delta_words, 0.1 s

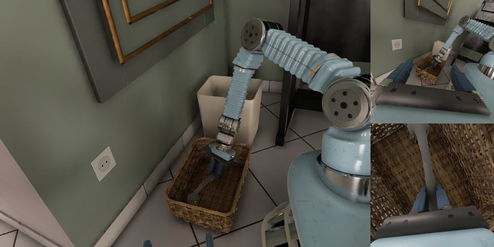R 22 776 736, -30 93 -19, -73 -10 67, 24. L -64 412 232, 0 13 99, 100 -6 1, 94. Camera 837, -7 57 82, 99 13 0

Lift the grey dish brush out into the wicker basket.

R down 23 away 1 tipaway 0 close 24 L tipaway 0
